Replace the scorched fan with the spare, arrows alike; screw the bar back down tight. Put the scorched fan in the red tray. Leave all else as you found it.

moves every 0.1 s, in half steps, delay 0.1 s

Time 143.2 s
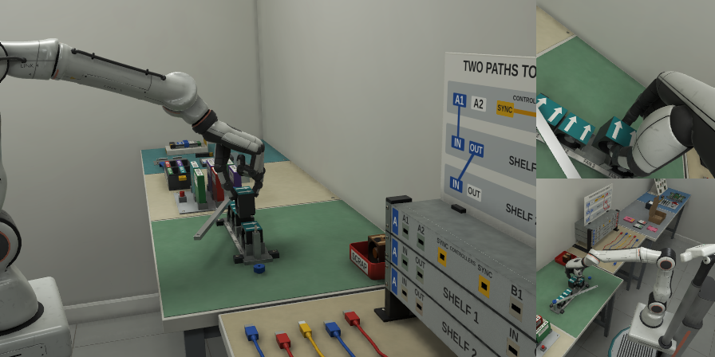C514 R480595593504600501597496524020t521537676i521592678m509564589r486560580l469559572e360507529

R498518499500498500500
R498538499
R498544499
R498536499
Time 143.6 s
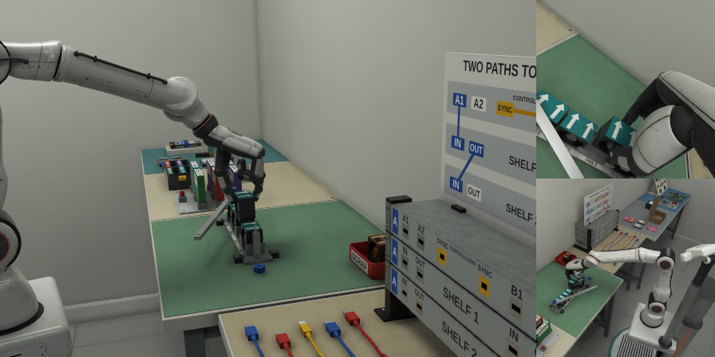C514 R479601593504600500597496525020t521537676i521592678m509564589r486560580l469559572e362507530

R498520499
hold
hold
R499498497
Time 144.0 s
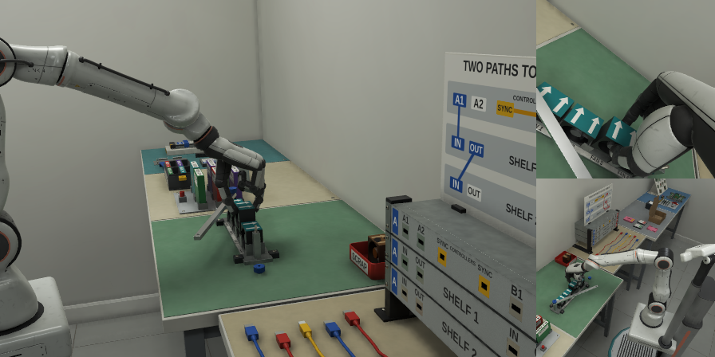C514 R479605593504600501597496525020t521537676i521592678m509564589r486560580l469559572e363507530

R499502497
R499506497
R498510499
R498510499
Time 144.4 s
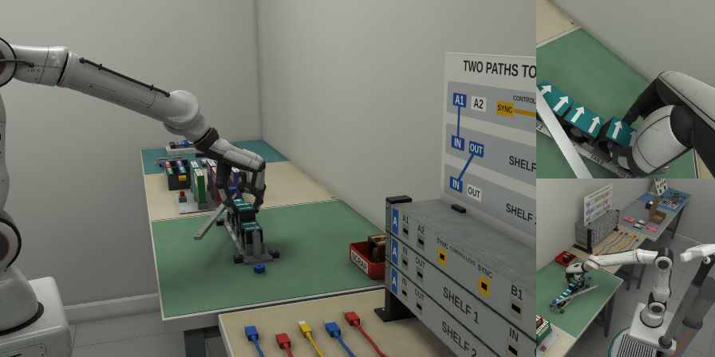C514 R479606593504600501597496525020t521537676i521592678m509564589r486560580l469559572e363507530

R498508499
R498510499
R498510499
R499510497
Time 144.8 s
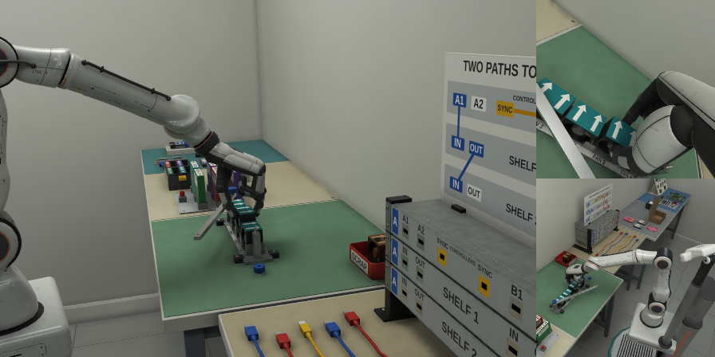C514 R480609593504600501597496525020t521537676i521592678m509564589r486560580l469559572e364508531

R499508497
R498508499
R498508499
R496510498
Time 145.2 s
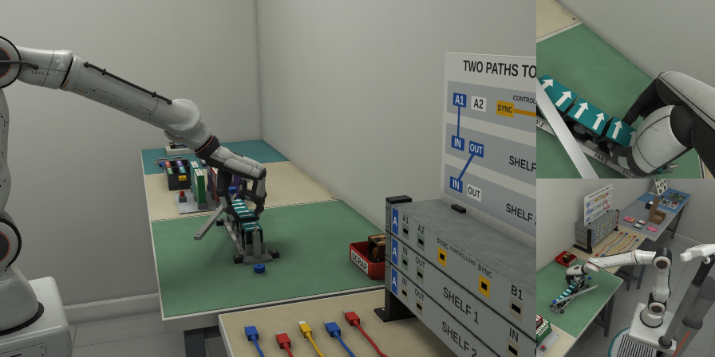C514 R480611593504600501597496525020t521537676i521592678m509564589r486560580l469559572e365508531

R497510496
R498510499
R498508499
R496508498
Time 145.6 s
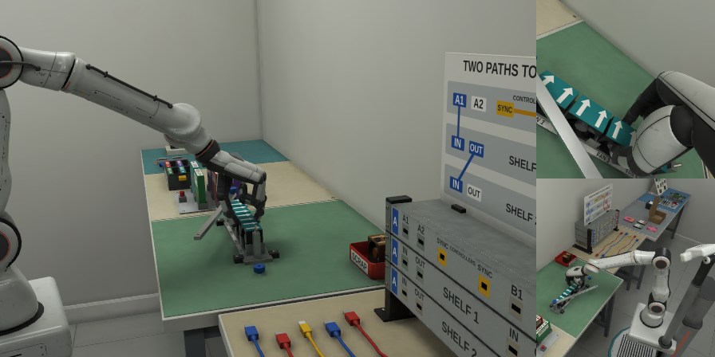C514 R480613593504600501597496525020t521537676i521592678m509564590r486560580l469559572e365508532

R496512498
R498516499500500500500
R499518497
R498498499
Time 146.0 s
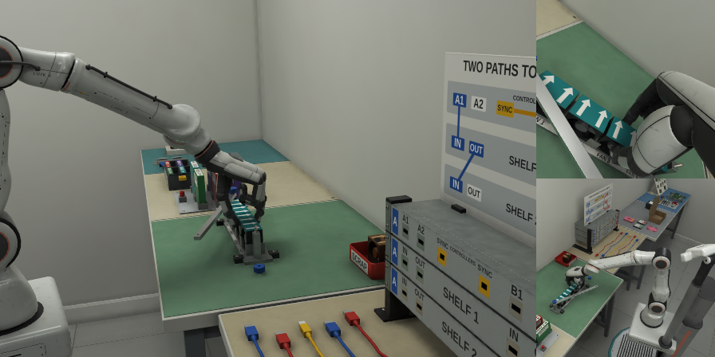C514 R480613593505600501597495525020t521537676i521592678m509564590r486560580l469559572e366508532

hold
hold
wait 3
Rt501513497i502487497
R496500498t500499500i500499500
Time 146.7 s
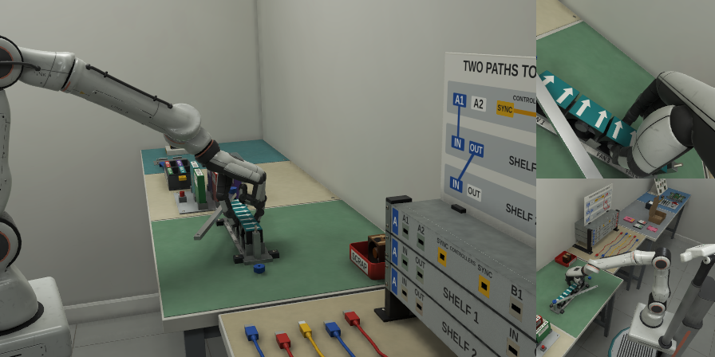C514 R480613593504600501597496525020t521537676i521592678m509564590r486560580l469559572e365508532

Ri500501500
Rt500498500i500501500
R499500497t500498500i500501500
Rt500497500i500501500
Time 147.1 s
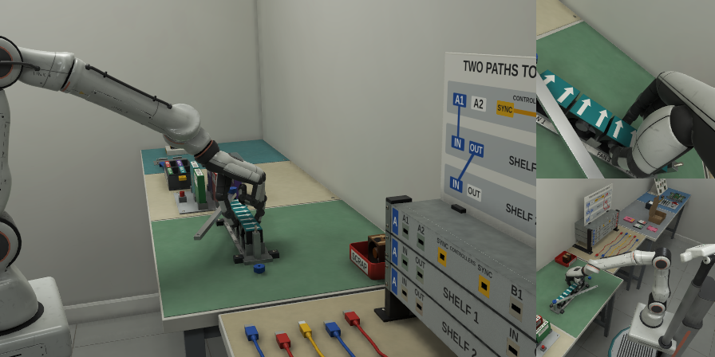C514 R479613593504600501597496525024t521535676i521595679m509564590r486560580l469559572e365508532

Rt500492500i500510499m500498504r500500504l501498505
Rt500494500i500510499m500499505r500498505l500498504
Ri500506500m500498511r501496506l501498508
Rm500499510r500498507l501499505
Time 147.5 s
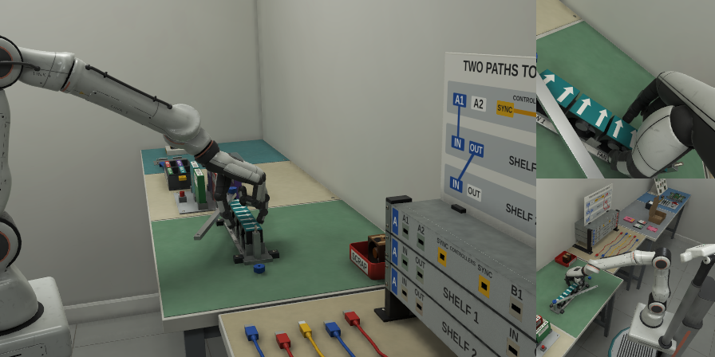C514 R479613593504600501597496525034t521528676i521605678m509562596r486557585l469557577e365508532

R500486500t501500500m499500508r500500506l501500503
R498464499r500501505l500500502
R493444492500504500500t500505501i500494500m500500503r500500504l501499504
R485432481500510500500m500500502
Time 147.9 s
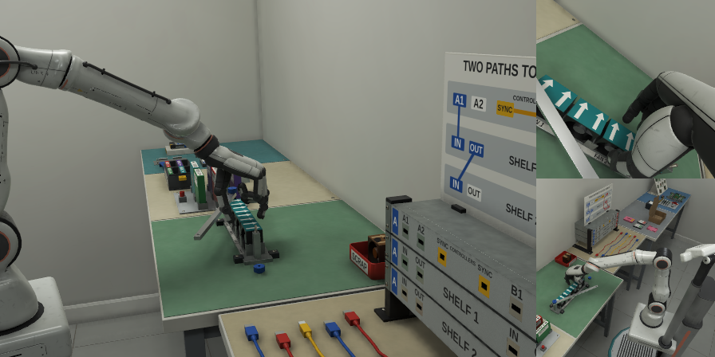C514 R479607593505600501597495524032t521529676i521604678m509562604r486557592l470556583e362507530

R471442464500518500500t500504500i500494500
R453466448500530500500t500502499i500496499
R442490435499534502500t501510498i501489498m500500498r500501498l500501498
R436504425499530502500t500501500i500497500m500501500r499500500l500501500
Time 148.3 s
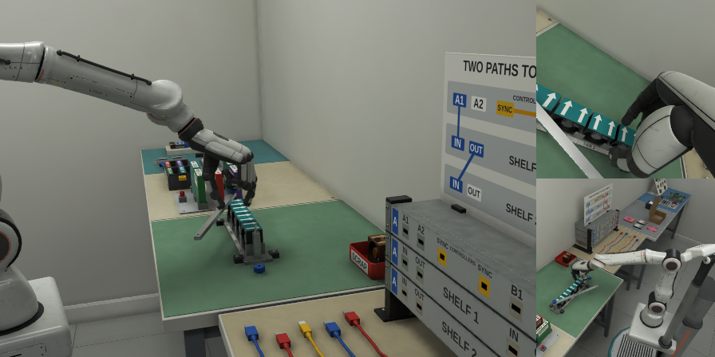C514 R470598582505600501600495504021t521536676i522595677m509561605r486557593l470555584e350507523

R433510421499526502500t501509498i501491498m500500498r500500498l500500498
R434514424499524502500t499497501i499504501m500500502r500500501l500499501
R443516433496522503500
R460514452496518503500
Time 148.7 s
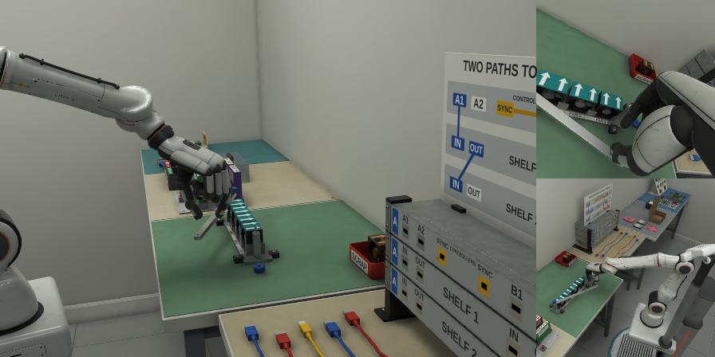C514 R456601567506600500599494486020t521537676i522595678m509561605r486557593l469555584e336508514

R478510473496510503500
R490506488
hold
R500500500499500502500
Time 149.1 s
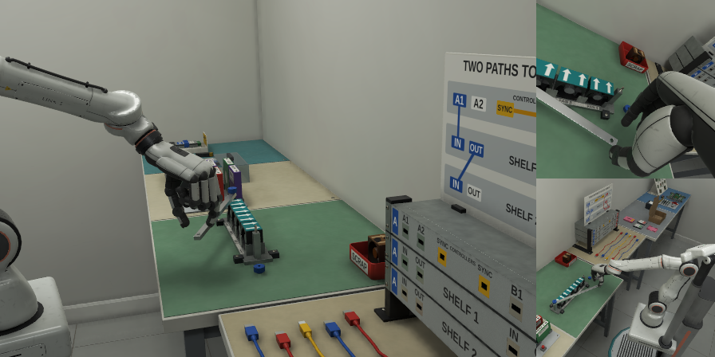C514 R453602563505600499598495482022t521536677i521597678m509561606r486557594l469555584e334509512

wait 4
R501500498
hold
hold
hold
R500516500
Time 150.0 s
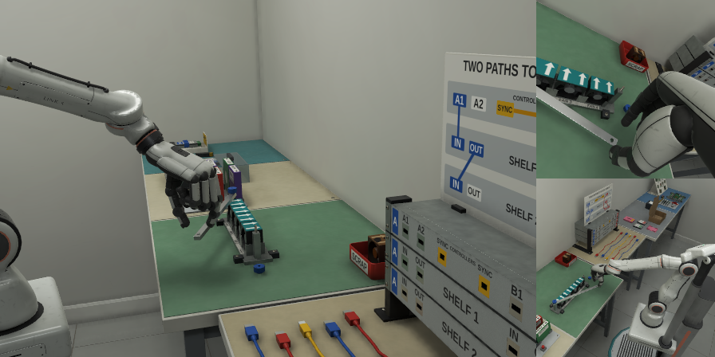C514 R453602563504600499598495482022t521536677i521597678m509561606r486557594l469555584e334509513

R500534500
R500540500
R499534497
R499520497
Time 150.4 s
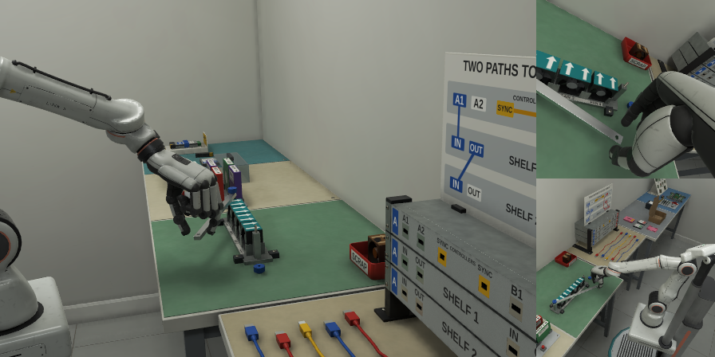C514 R454609563504600499598496482022t521536677i521597678m509561606r486557594l469555584e336508514

hold
R500498500
Rt500504500i500496500
Rt500506500i500494500
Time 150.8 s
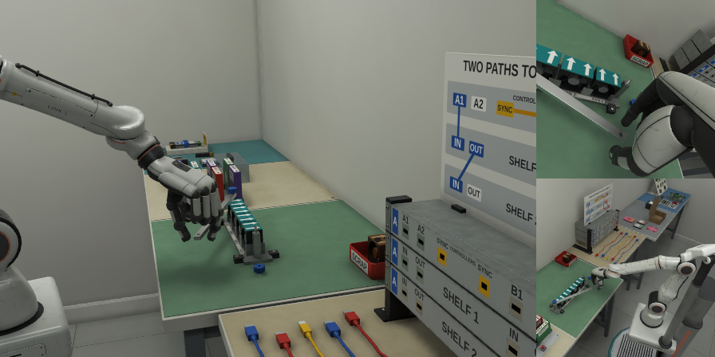C514 R453611563504600499598495482021t521537677i521596678m509561606r486557594l469555584e337508514

Ri500494500
Rt500505500i500494500
Rt500504500i500494500
Rt500504500i500493500
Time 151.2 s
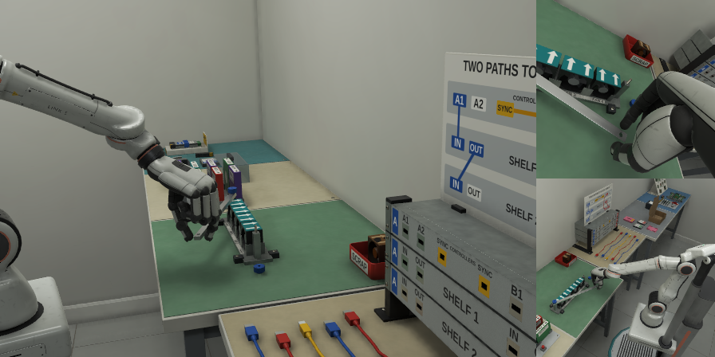C514 R453611563504600499598495482010t521544677i522588679m509561606r486557594l469555584e337508514

Rt500504500i501493500
Rt500504500i501493500
Rt500505500i501493500
Rt500503499i500495498m500500499
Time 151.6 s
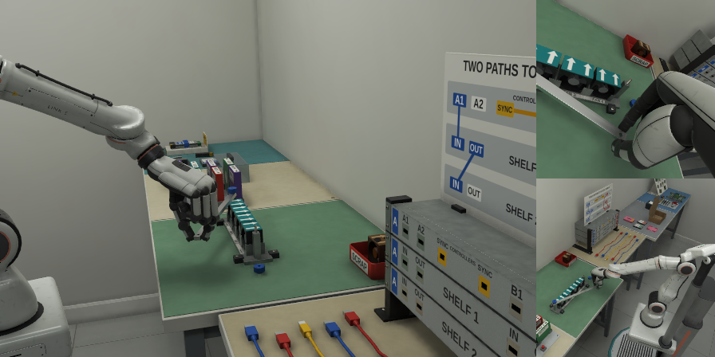C514 R453611563504600499598495482003t521547677i523581679m509561606r486557594l469555584e337508514

Rt501510497i502490496m500500496r500500497l501501498
Rt502517494i503484493m500499495r500500496l501501496
Rt502518494i503483494m500500495r500500496
Ri503482494m500500495r500500496l501501496
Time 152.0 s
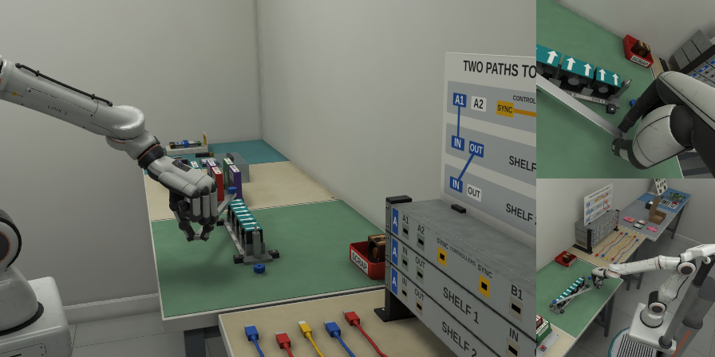C514 R453611563504600499598495482001t522548676i523580678m509561601r486557590l470556581e337508514

Rt501517495m500500495r500500496l501501497
Rm500500496r500501496l501501497
Rm500500496r500501496l500501497
R503498499m500500496r500501496l500501497
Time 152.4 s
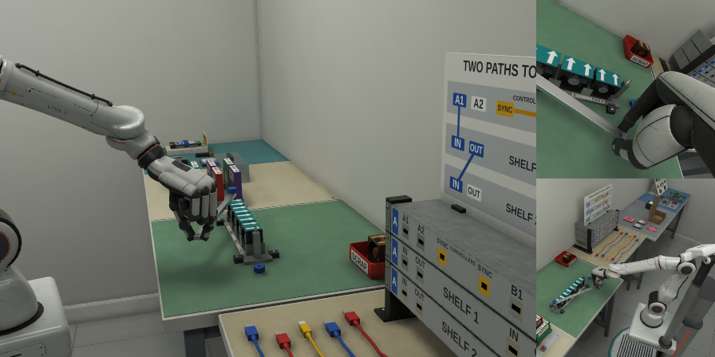C514 R453611563504600499598495482001t522548676i523580679m509562595r486558585l470558576e337508514

R511484497500496500500m500500496r499501496l500501497
R522470496500492500500m500501496r499501497l500501497
R541470495502484501500
R557474494502478501500m500502498r500502498l500501499
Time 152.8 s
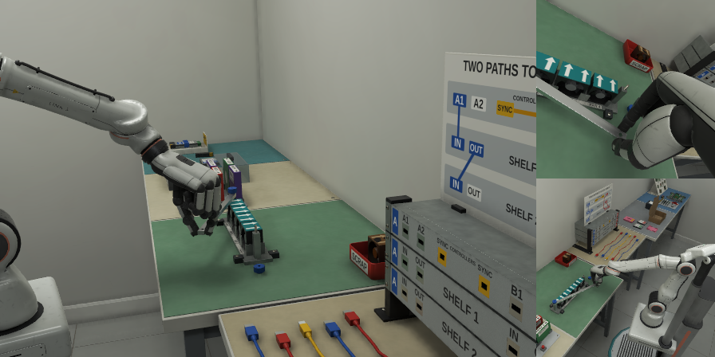C514 R458606562504600499599496488002t521548676i523580679m509563590r486559581l469559573e337508516

R565478496501476498500
R564482498499476497500
R558488501501478498500
R557492503501478498500
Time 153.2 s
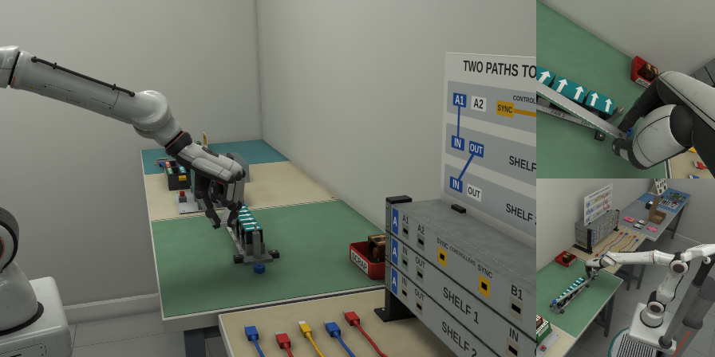C514 R472603562503600500600497506002t521548676i523580679m509564589r486560580l469560572e346507522

R556494505501480498500
R553498508501480498500
R546502507502482496500
R536506505502486496500
